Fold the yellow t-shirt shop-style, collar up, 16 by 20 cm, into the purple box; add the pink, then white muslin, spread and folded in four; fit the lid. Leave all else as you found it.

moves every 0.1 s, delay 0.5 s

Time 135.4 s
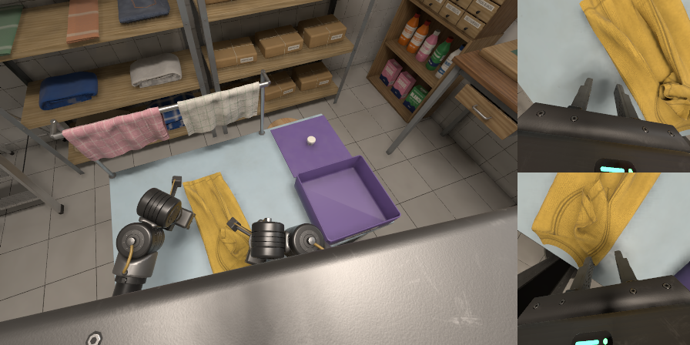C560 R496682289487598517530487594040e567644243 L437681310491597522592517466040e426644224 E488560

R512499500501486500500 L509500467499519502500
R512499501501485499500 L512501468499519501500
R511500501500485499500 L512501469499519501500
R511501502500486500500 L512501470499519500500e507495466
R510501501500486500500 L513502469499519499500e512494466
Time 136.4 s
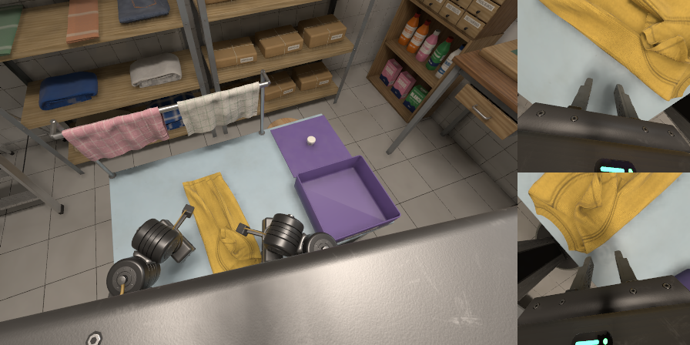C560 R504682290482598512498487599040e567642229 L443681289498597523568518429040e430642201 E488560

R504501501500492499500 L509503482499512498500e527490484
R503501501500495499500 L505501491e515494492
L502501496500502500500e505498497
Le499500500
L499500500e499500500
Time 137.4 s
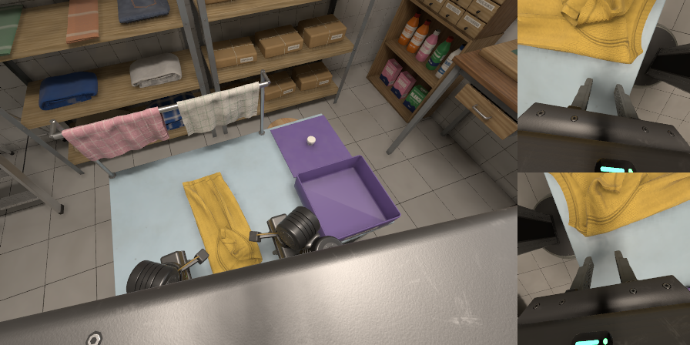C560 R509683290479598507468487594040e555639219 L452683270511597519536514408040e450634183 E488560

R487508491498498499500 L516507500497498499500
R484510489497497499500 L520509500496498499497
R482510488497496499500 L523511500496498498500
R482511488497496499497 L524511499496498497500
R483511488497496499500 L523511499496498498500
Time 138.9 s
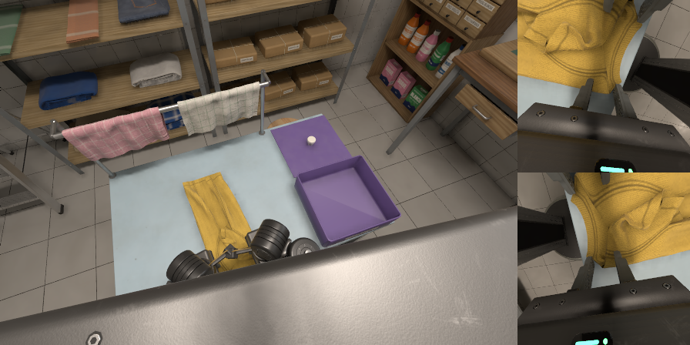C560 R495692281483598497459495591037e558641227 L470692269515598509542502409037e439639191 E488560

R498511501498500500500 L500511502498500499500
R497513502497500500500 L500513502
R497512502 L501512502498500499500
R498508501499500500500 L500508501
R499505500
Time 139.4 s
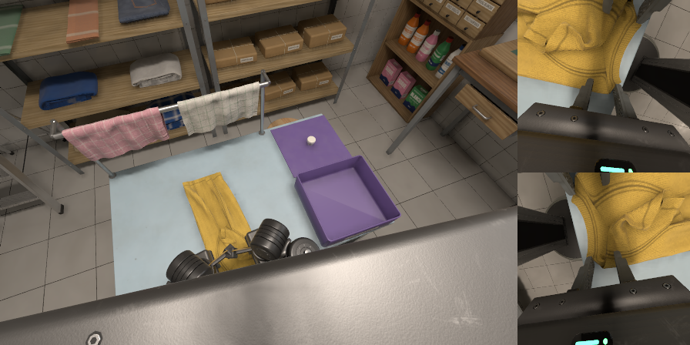C560 R495692280483598497459496591037e558641227 L470692270515598509541502409037e439639192 E488560

R500504500 L500504500
R500503500 L500503500
R500502500 L500502500499501499500
hold
L500502499
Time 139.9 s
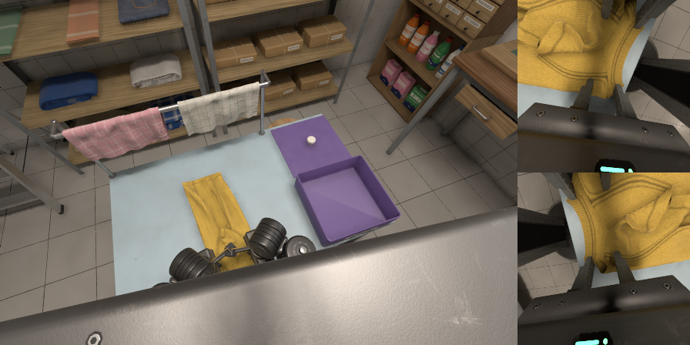C560 R494697282482598494459498591037e556642229 L470697271516598507542500409037e441639194 E488560

hold
hold
R500502499499500499490 L500502500499500500490
hold
hold
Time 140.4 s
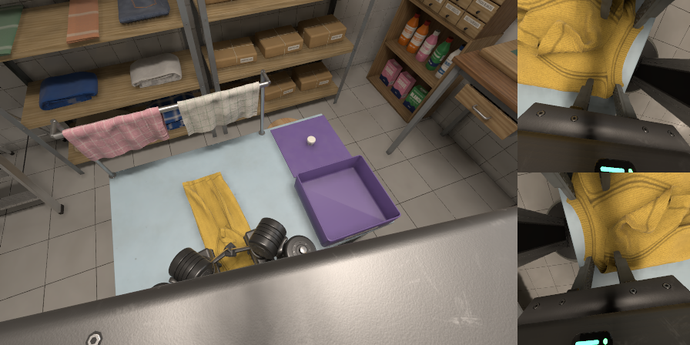C560 R494696282482598494459498591036e556642228 L470696271517598507541499409037e442639193 E488560

hold
R501502499499500500490 L500502499500499500490
R501502499499500500490
R501502499499500500491 L500502499499500500491
hold
R501503499
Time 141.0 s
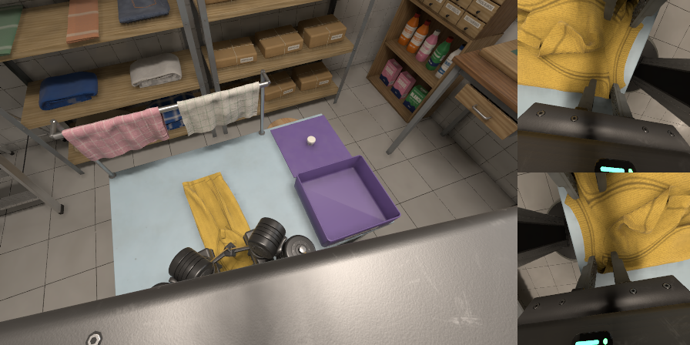C560 R494696281483598494459498591027e556642228 L470696271517598507541499409027e442639193 E488560

hold
L500503499
R501502498
L500502499
hold
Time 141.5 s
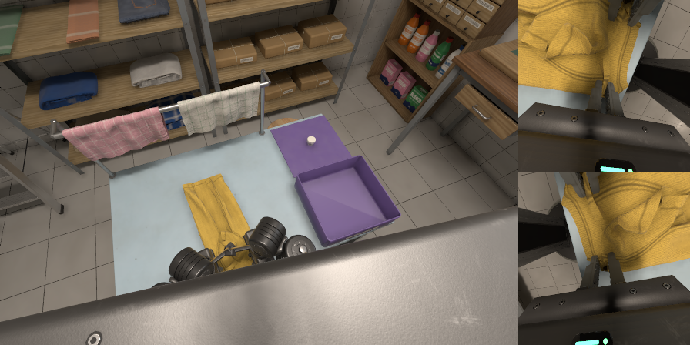C560 R494696281482598494459499591012e555641228 L470696271517598507541499409009e442639193 E488560

hold
hold
R501503499
hold
R501502499
hold
hold
hold
hold
hold
hold
R501503499
hold
R501502499
hold
hold
hold
R501503499
hold
R501502499
hold
hold
hold
hold
R501503499
hold
hold
R501502499
hold
hold
hold
R501503499
hold
R501502499
hold
hold
hold
hold
R501503499
hold
R501502499
hold
hold
hold
R501503499
hold
R501502499
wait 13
L500500500500500500500
hold
hold
hold
L500501500500500500512
hold
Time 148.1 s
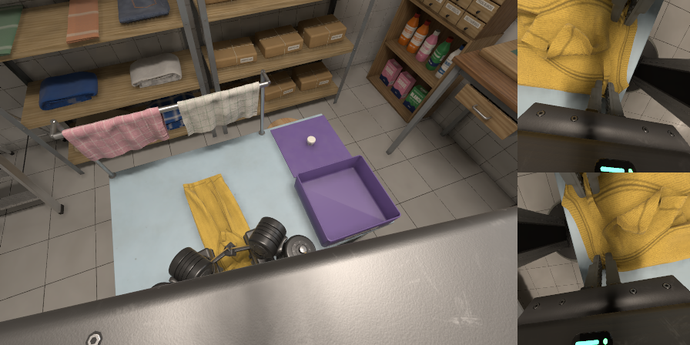C560 R494696281482598494459499591008e555641228 L470696271517598507541499409008e442639193 E488560

hold
hold
L500500500500500500520
hold
hold
hold
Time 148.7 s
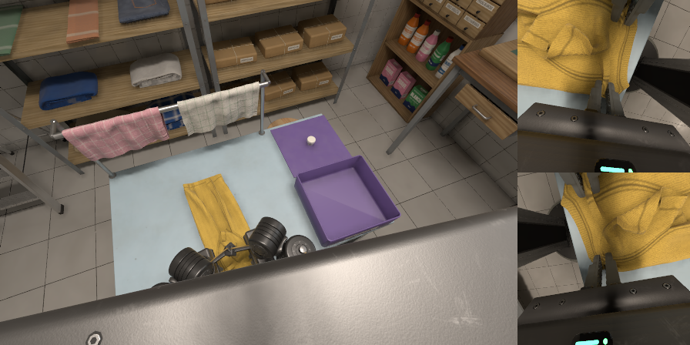C560 R494696281482598494459499591008e555641228 L470696271516598507541499409020e442639193 E488560

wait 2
L500500501
L501498502501499501500
L503498503503499503500
L503502503506499504500
L501506503507499503500
L499507501504499501500
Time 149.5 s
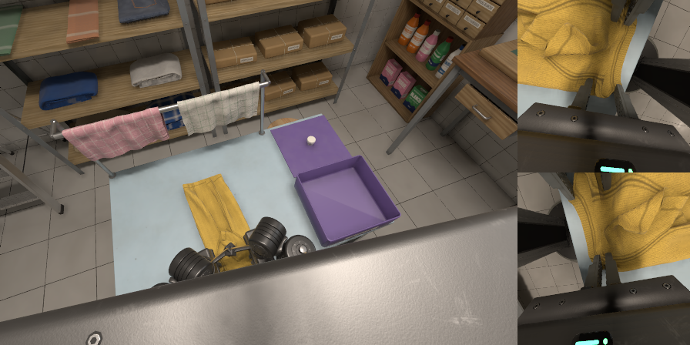C560 R494696281482598494459499591008e555641228 L470696271516598507541500409040e442639193 E488560

L500505500
hold
L501503500
L500503500
L499502500
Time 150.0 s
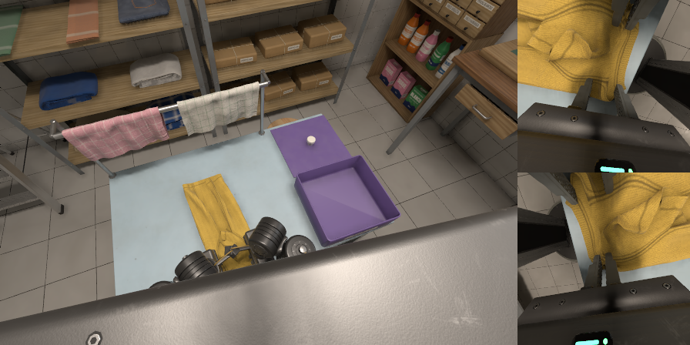C560 R494696281483598494459499591008e555641228 L471696272511598515542509410040e419641202 E488560

hold
hold
hold
L500502501500500500491
hold
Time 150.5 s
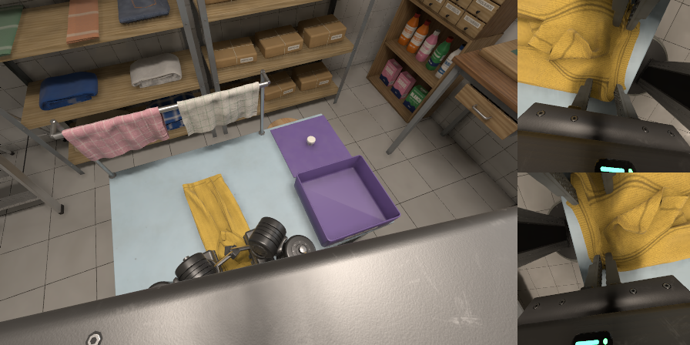C560 R494696281482598494459499591008e555641228 L471696272512598515543508410040e420641201 E488560

hold
L499502501
L499502501500500500492
hold
L500502501
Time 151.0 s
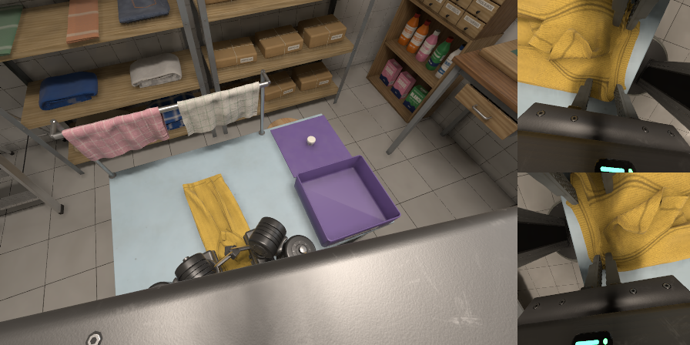C560 R494696281482598494459499591008e555641228 L471696271512598514543508410031e420641201 E488560

hold
L500502501500500500492
hold
hold
L500503501
L500503501500500500492
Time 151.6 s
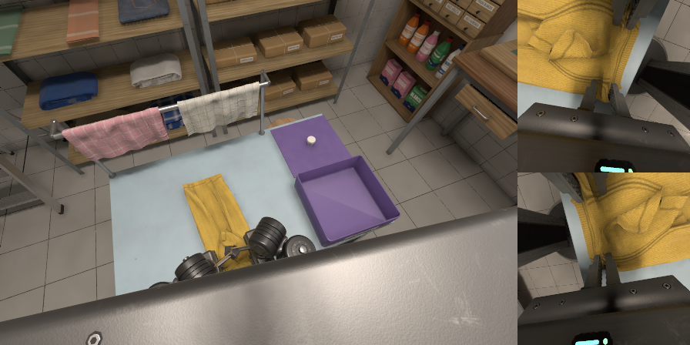C560 R494696281482598494459499591008e555641228 L471697272512598514543508410023e420641201 E488560

L500502501
hold
hold
hold
hold
hold
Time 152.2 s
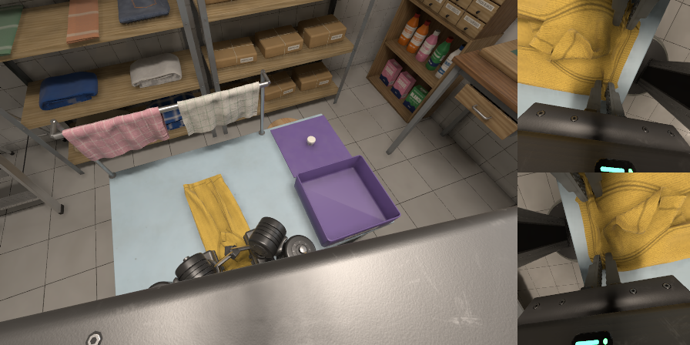C560 R494696281482598494459499591008e555641228 L471697272512598515542508410008e419641202 E488560

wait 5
L500503500
hold
hold
hold
L500502500
hold
hold
hold
L500503501
hold
hold
L500502500
hold
hold
L500503501
hold
hold
L500502500
hold
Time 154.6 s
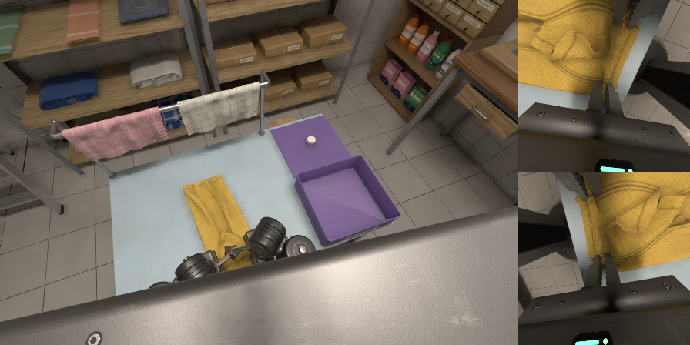C560 R494696281482598494459499591008e555641228 L471697272512598515542509410008e419641202 E488560

hold
L500503501
hold
hold
L500502500
hold
hold
L500503501
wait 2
L500502500
hold
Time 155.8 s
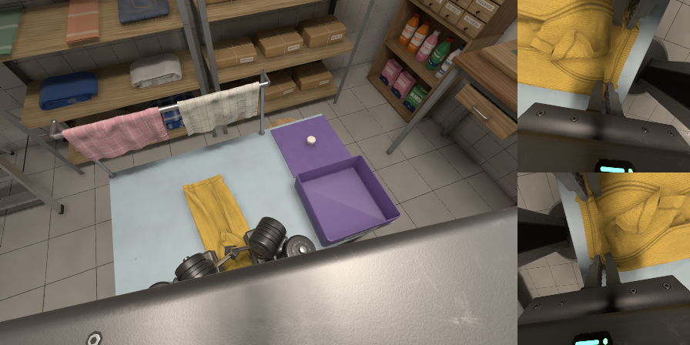C560 R494696281482598494459499591008e555641228 L471697272512598515542509410008e419641202 E488560

hold
L500503501
hold
hold
L500502500
hold
hold
L500503501
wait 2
L500502500
hold
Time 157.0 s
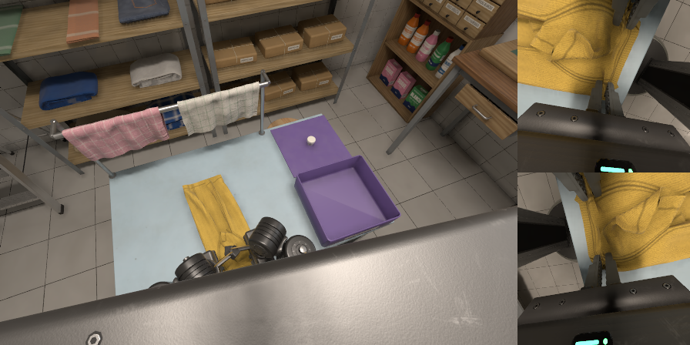C560 R494696281482598494459499591008e555641228 L471697272512598515542509410008e419641202 E488560

hold
hold
hold
R501501499 L500501501
R501500499
hold
L500500500
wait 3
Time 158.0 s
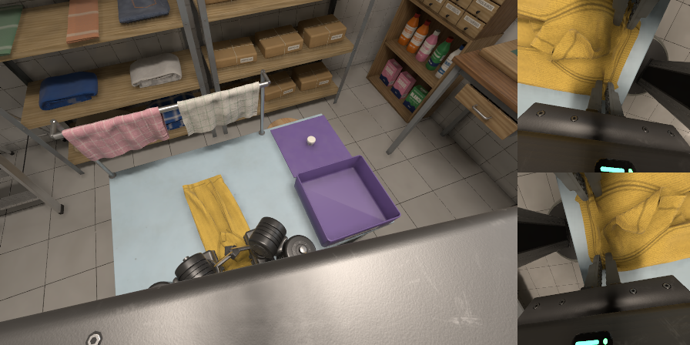C560 R494696281483598493459499591008e555641228 L471696272512598515542508410008e419641201 E488560

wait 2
R500499500501500500500 L500499501501499500500
R500496501503500501500 L500496501503499501500
R500492502505501501500 L500492502504499501500
R499490502507501502500 L500489502505500501500
R499489502508501503495 L501488502505500501495
R500489501507501503500 L500489501505499501500
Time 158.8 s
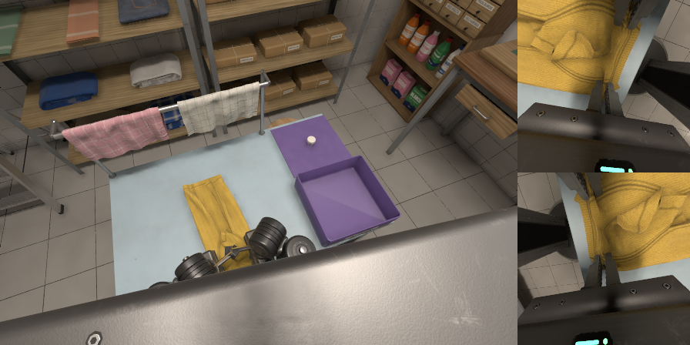C560 R494696281483598493459499591008e555641228 L471696272512598515543508410008e419641202 E488560

R500491501505501502500 L500492500504499500500
R500494500503500501500 L499494500
R499497500502500501500 L500497499501500500500
hold
hold
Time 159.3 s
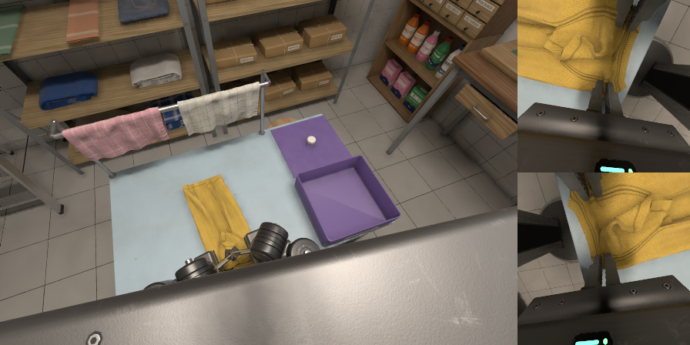C560 R494692282480598504460488591005e567643233 L471692272509597523543516411006e402638216 E488560

hold
hold
hold
hold
R500496501502500501500 L500496501501500500500
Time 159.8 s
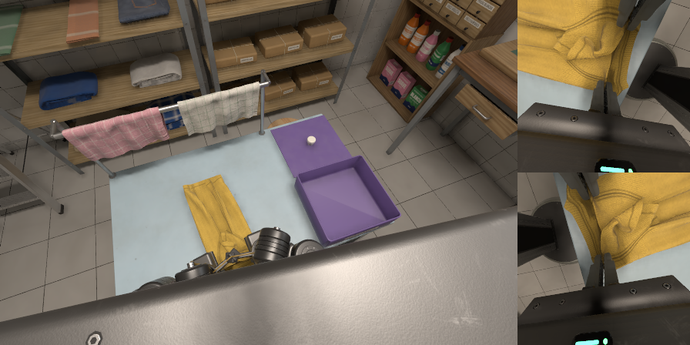C560 R494689282478597509461483591005e571643236 L470689272509596526544520412003e398637221 E488560

R500491502504501501500 L499491501502500501500
R499484504506501502500 L499484503504499501500
R498480505508501503500 L499480504505499502500
R497478505509501504500 L498478505506499502500
R497478506510502504500 L497478504507498502500
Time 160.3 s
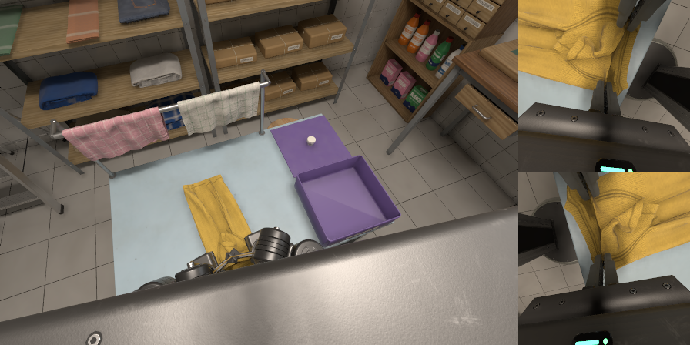C560 R494689282478597509461483591005e571643237 L471689272509596526544520413003e397637222 E488560

R496479506509502504500 L497479506508498503500
R496480508509502504500 L496480507509498503500
R496481508509502504500 L496481509510498504500
R496481509510502504500 L495481510510498504500
R495481511510501503500 L495481511510498504500
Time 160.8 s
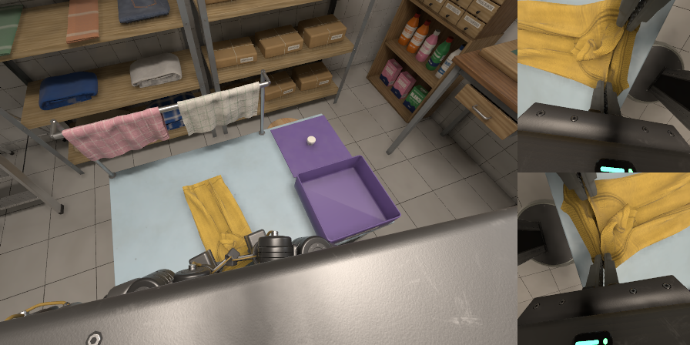C560 R493679284474594524465468588005e582641261 L470679274506593536545529416003e391633238 E488560

R493481513509501503500 L494481512509498504500e504495518
R493483514506501502500 L494483514507499503500e501495513
R492486515504501501500 L493486515e496496506
R492488516 L492488517502499501500e493496502
R491489518 L492490518
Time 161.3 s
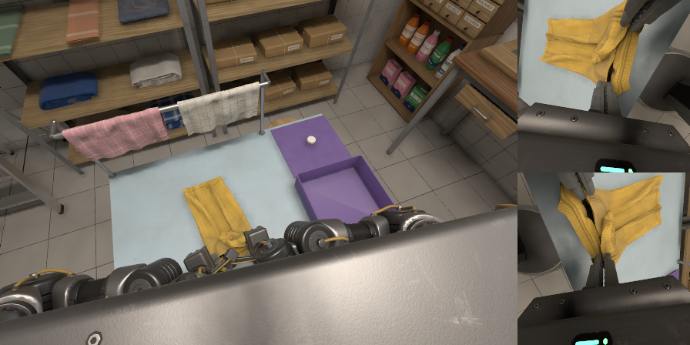C560 R491669288469586540471451582005e580633289 L467669279499586551546546424003e393630251 E488560

R491492520 L491492519501500500500
R491494520 L491493520
R491495520 L491495520
R491496519 L491497519
R493497516 L493498515
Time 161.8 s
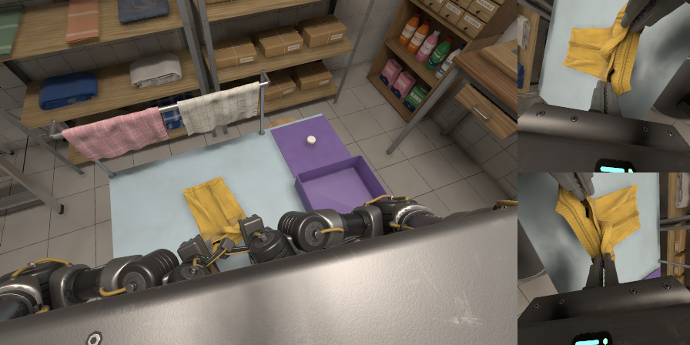C560 R487662297468583546472446579005e577633291 L464662287495582557545552428003e391628255 E488560

R495498511 L495498510
R498499505 L498499505
hold
hold
hold
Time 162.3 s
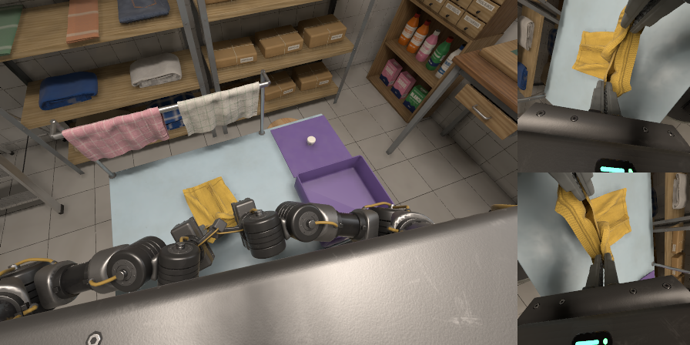C560 R483660306468583546473446579005e574636287 L460660296496582557545552428003e387625254 E488560

hold
hold
hold
hold
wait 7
Re500502497
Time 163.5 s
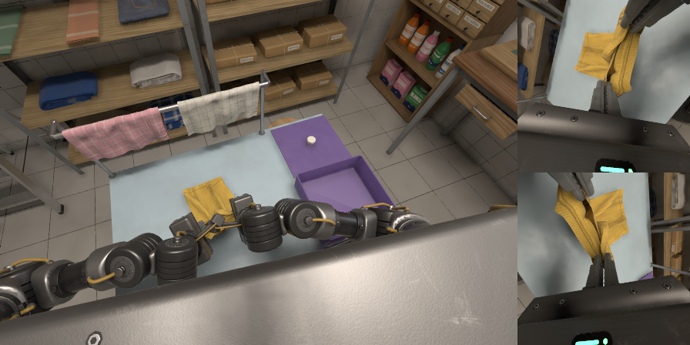C560 R482660307468583546473445579005e574636287 L459660297496582557545552428003e386625254 E488560

Re497505489
Re495507484
Re493507482
R499500502e493506485 L499500502
R498501505500500500500 L497501505
R495503509499500500500 L495503509499500499500
R493504514 L493504513498500499500
R491505516499499499500 L492505515498500499500
R492505517498499499500 L492506516498500499500
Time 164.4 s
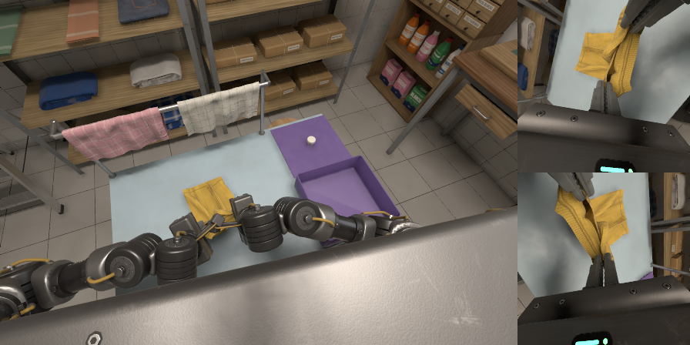C560 R482660307468583546473446579005e571639279 L459660297496582557545552428003e386625254 E488560

R492507516497499499500 L492506516498500499500
R492507516498499499500 L492507515498500499500
R492507517498499499500 L492507516498500499500
R492508516498499499500 L492507517498500498500
R492508516497499499500 L492508517497500498500
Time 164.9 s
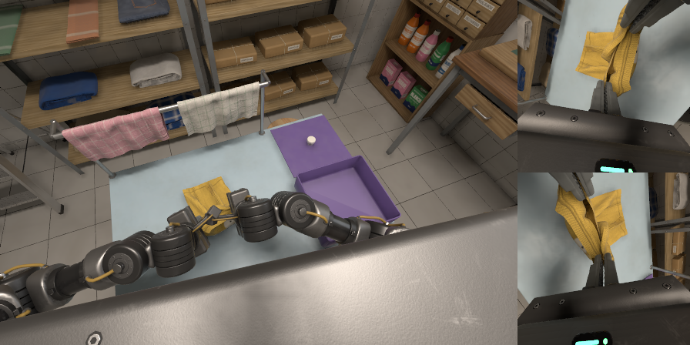C560 R479662313468584544471447580005e566640276 L456662303497584554546550426003e385626248 E488560

R492508516497499498500 L492508516497500499500
R493509515497499498500 L492509516497500499500
R493510515497499498500 L491509516497500499500
R493511516496499499500 L492511515496500499500
R493511515495499499500 L493511516496500499500
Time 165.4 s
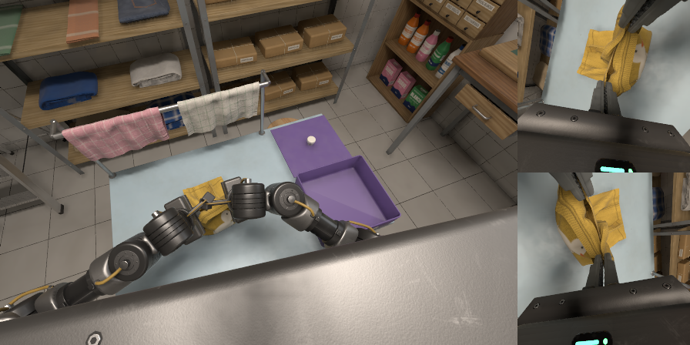C560 R475666321469587539469452582005e558641274 L452666311499587550547544424003e397636233 E488560

R493511513495499498500 L493512514495501498500
R493512513495499498500 L493512514495501498500
R494513513495499498500 L494513513494501498500
R495513513494499498500 L494513513494501499500
R495514512494499498500 L494514512495501498500
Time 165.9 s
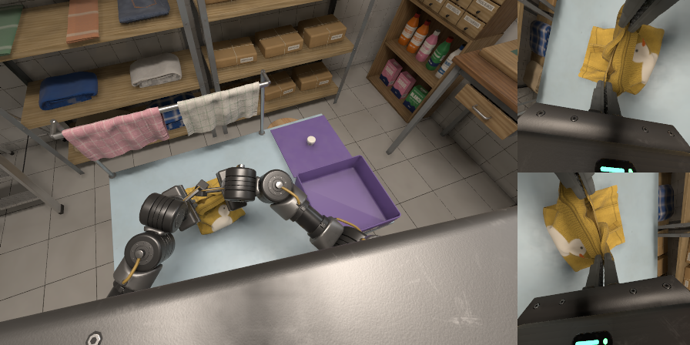C560 R471672329471590532466459585005e548640274 L448671319502590544548538421003e421643226 E488560

R494514512495499498500 L494514512495501499500
R495515510496499498500 L495515510495501498500
R495516510496499498500 L496516509496501499500
R496518509 L496517509497500499500
R496518508497500499500 L496518508497500499500
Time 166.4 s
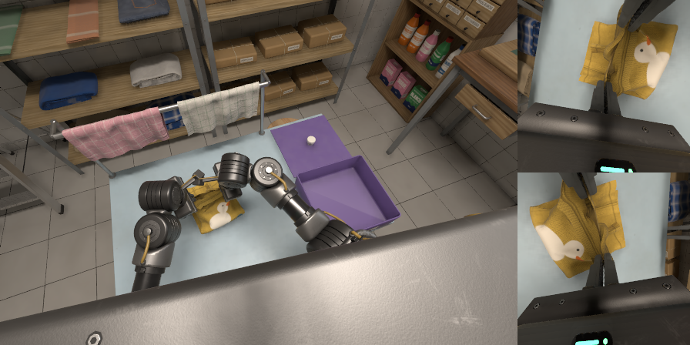C560 R468678336473594522463469588005e539637279 L445678325506594535547528416003e438644232 E488560

R498516506 L496516507
R498512504498500500500 L498512505499501499500
R500507503 L499507502499501500500
R500503501 L499503501
R500501500 L500501500
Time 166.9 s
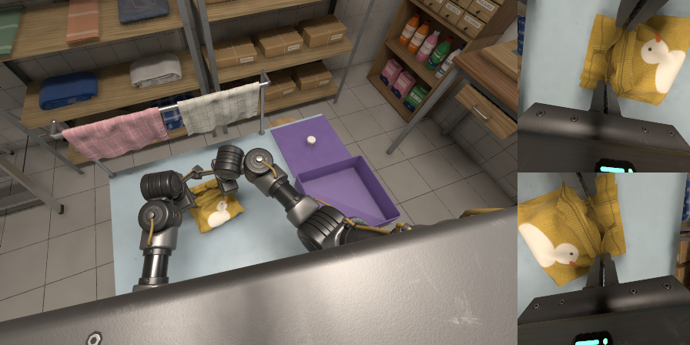C560 R466687341476596516461476589005e537633287 L442686331508596528547521414003e443642239 E488560

R500501500500499499500
R500500500
hold
hold
R499500501500501500510 L499500501500499500510
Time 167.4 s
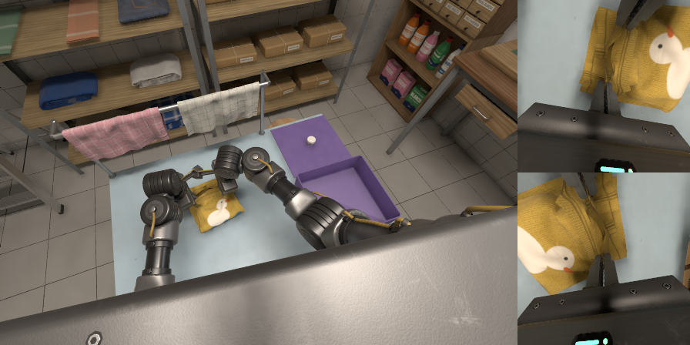C560 R465691343476596514461478589005e536632289 L441691332510596526546519413003e444642241 E488560

R498501503501501501511 L498500503501499501513
R497501505 L497500505502500501500
R498500505502500501508 L497500505502500501518
R497499504 L498500505502500500500
R498500504502500500508 L498500504502500500508
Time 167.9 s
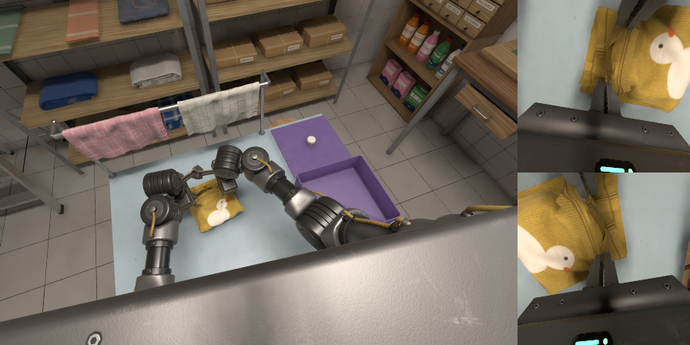C560 R465691343477596514460478589005e536632289 L441691332510596526546519413003e444642241 E488560

R498500505502500501500 L499500504
R498501505502500501500 L498500505502499501500
R496501508503501501500 L496500509504499502500
R494501512505501502500 L494501512505499502500e498500502
R492501515506501502500 L493501514506499502500e500499504
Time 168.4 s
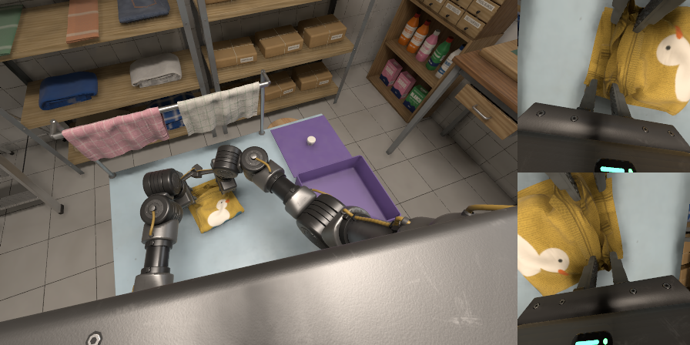C560 R464691345476596516461475589030e536631291 L440691335509595529547522414031e444642242 E488560

R493501516507501502503 L493501515506498502503
R493501515507502503500 L492500516507499503500
R493501515507501503504 L492500515507499503500
R492501515506501503500 L493500515507499502500
R494499514506501502500 L493499513506498502500
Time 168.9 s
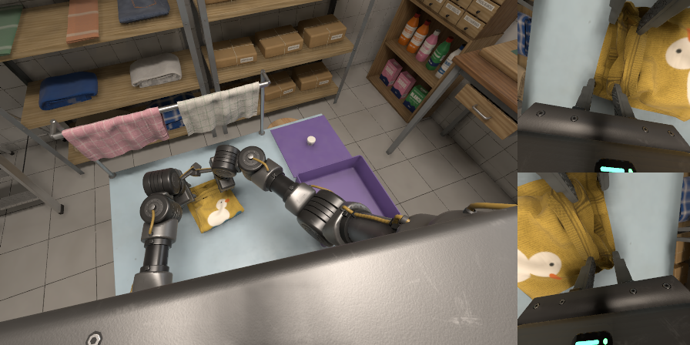C560 R462691349474594522463469588032e537629294 L438691339506594534547528416032e443641243 E488560

R500494509505501501500 L493494508503499502500
R507488503503501499503 L492487501501500502504
R515480498501500498500 L491478494500500503500
R521473496501500497500 L489474488499500503500
R528477493501500497500 L487478483498500503500
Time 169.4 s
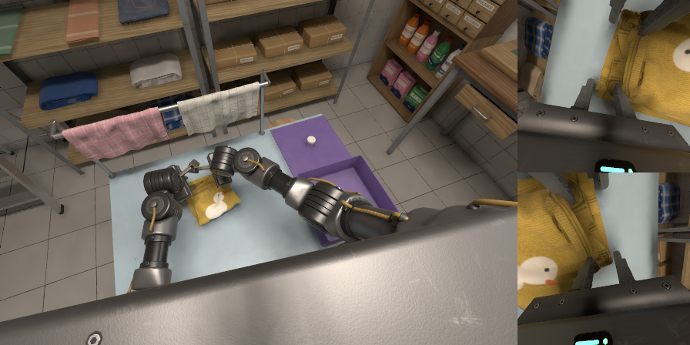C560 R458692357470590533466458584036e537627298 L434691347502589545548539421035e441641245 E488560

R532485489500500497500 L486486478
R536492487499500497500 L487492473497500501500
R536494484498500496500 L490494469496500501500
R536497482498500496500 L492496466496501501500
R533497481498499497500 L494498464497501501500
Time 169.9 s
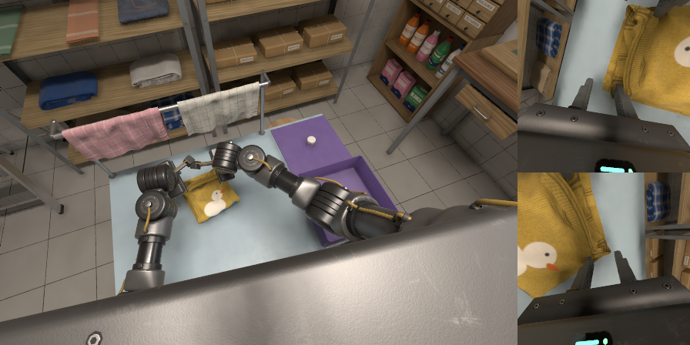C560 R464683358473589537466455583039e545630296 L430682345497589546546542422039e435642242 E488560

R533498480498499498500 L496499462497500500500
R532499479497500498500 L497499461497500500500
R531500478497500498500 L498500461496500500500
R529500479497500498500 L499500462496500500500
R523500483497500498500 L500500470497500500500
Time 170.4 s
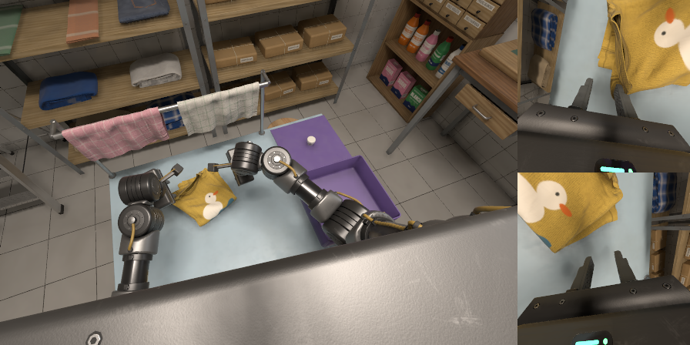C560 R481679350478591535463459583039e554637284 L424679330496591541545539419039e433644230 E488560

R515500489 L500500480
R507500495 L500500490499500500500
hold
hold
R500500500
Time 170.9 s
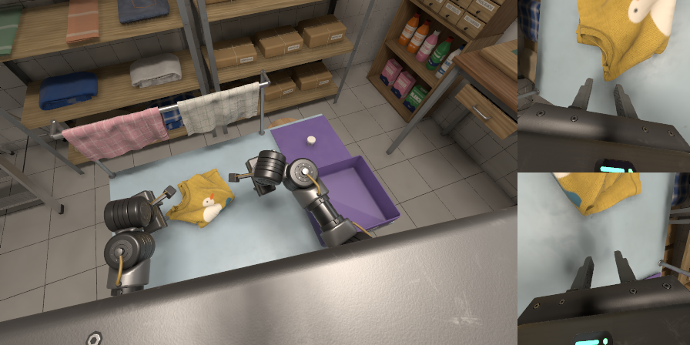C560 R497678340480593531461464585039e553642267 L423678311496593536545534417039e433644215 E488560

hold
L500500500
hold
hold
hold
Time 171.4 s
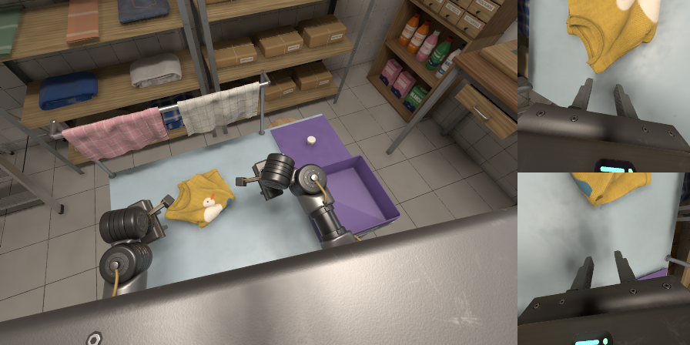C560 R500678337481594529461465585039e552643264 L423678307496594535545533417039e433644212 E488560

R494500502 L500501502499498498500
R486501504 L501503504497495497500
R477501507501500500500 L501505507495490495500
R472503510501500501496 L500507509494487494500
R469504511 L500507510494486493500
R469505511501500501494 L501507509494486494500
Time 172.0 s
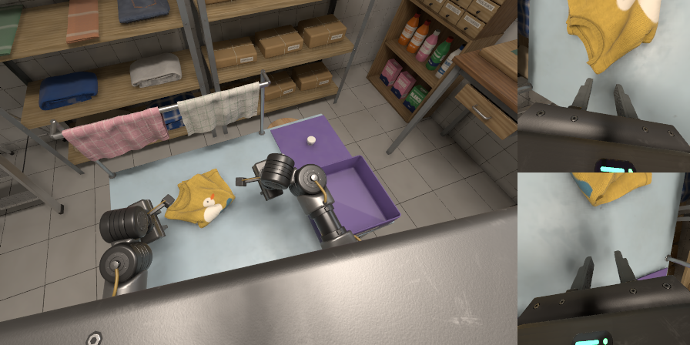C560 R500678337481594529461465585039e552642265 L423678307496594535545533417039e434644213 E488560

R470505511501500501500 L501508508494486495500
R470506512 L501509508494485495500
R470507513500500502500 L501509509494484496500
R472508514501500502485 L501509509494484497500
R474510514501499502500 L500509508494485499500
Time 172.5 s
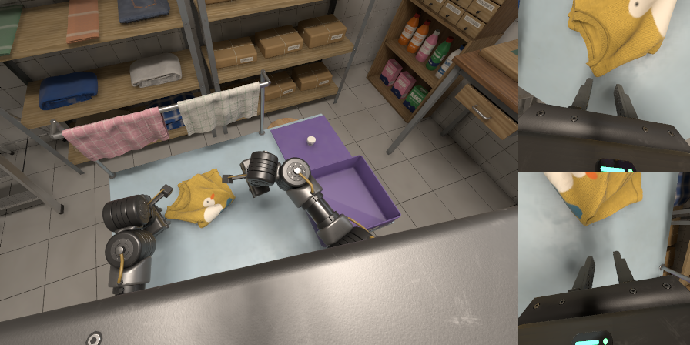C560 R487680341481593530461464585033e553639278 L424681311499597526563521425039e434644222 E488560

R474511514501498501489 L501509507494485499500
R475514514500497501500 L501510506494484499500
R478515514500496501494 L501510506494485499500
R483514512500496501500 L501508505495488500500
R488509508500497501500 L501505503497492500500
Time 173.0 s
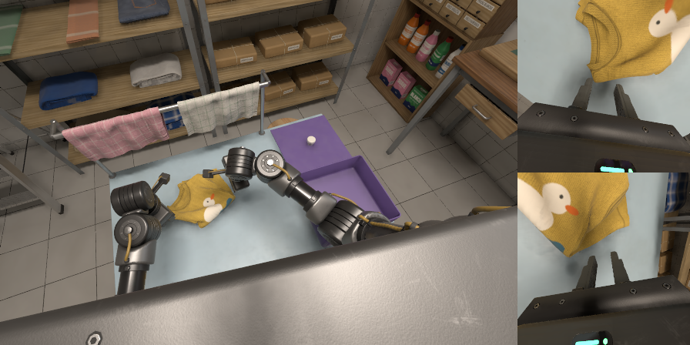C560 R473684348479592532462462585018e548633291 L424686315500599516582509443039e431644232 E488560

R495504504 L501502501499496500500
hold
R500499499
L500500500
hold
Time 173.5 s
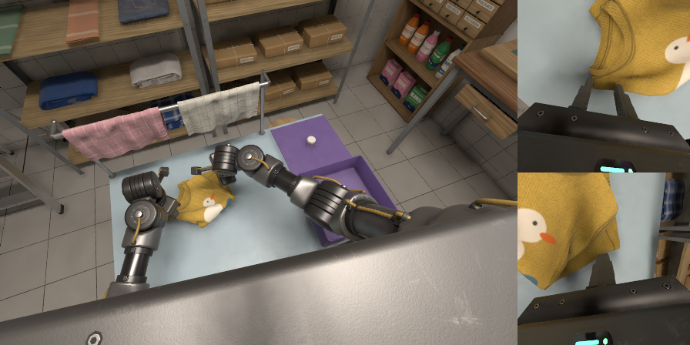C560 R462691355476592531458462582000e539627299 L425690318498600506593504464039e428642239 E488560

hold
hold
hold
hold
R499501500 L500501500
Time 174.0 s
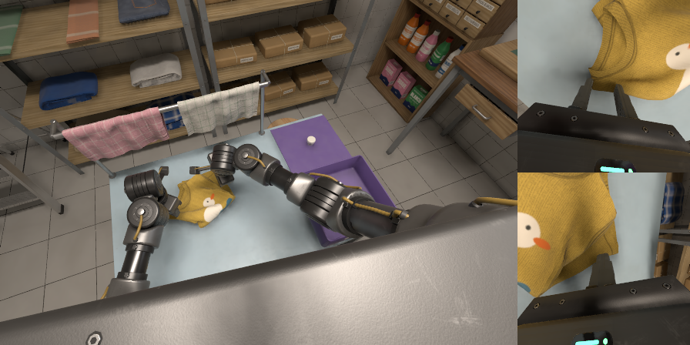C560 R461691356475592530458461582000e538627300 L425691319498600505594504466039e428642239 E488560

R498503501 L500504501499500499500
R495506502 L500507501498500498500
R494508503 L501510502497500497500
R493510503 L501511502497500497500
R493510503 L501511502497500497500
R493509502 L501510501497500497497
R495506502 L501506500498500497508
